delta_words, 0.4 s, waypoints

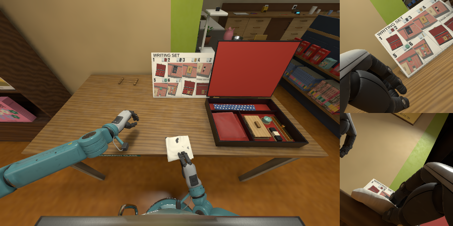R 53 549 207, -29 34 90, -5 -94 34, 0, tips 15 36 126, 22 52 126, 4 50 127. L -173 458 346, 25 85 46, -13 50 -85, 4, tips 15 -37 124, 21 -57 126, 4 -56 125. Base. Head 0 49. Camera 1364, 0 75 66, 100 0 0

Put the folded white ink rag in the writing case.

R up 14 away 9 tipnear 4t501513496i499495498m500494497 L close 1t500500500i500500500m500499500 B500500500
